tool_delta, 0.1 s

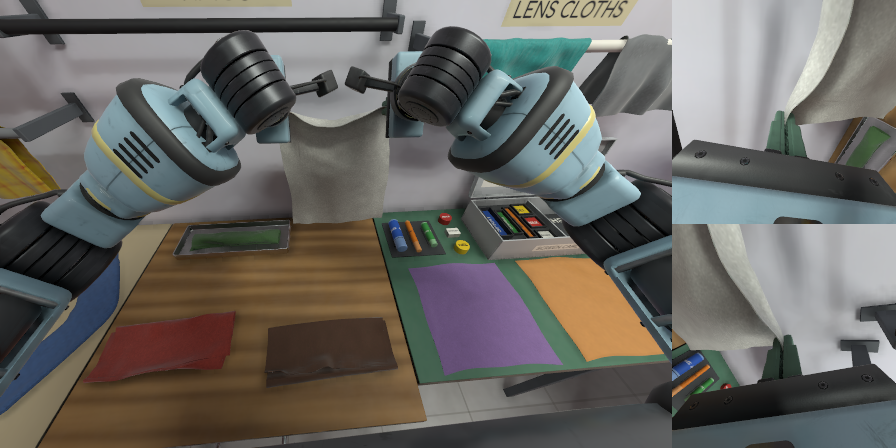R 102 154 474, -6 42 90, -2 -91 42, 2. L -106 156 457, -9 42 90, 2 91 -42, 2. Base. Head -5 45. Camera 1314, 0 71 71, 100 0 0

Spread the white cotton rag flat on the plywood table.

R500502506504500500499 L501498506496500499498 B500500500
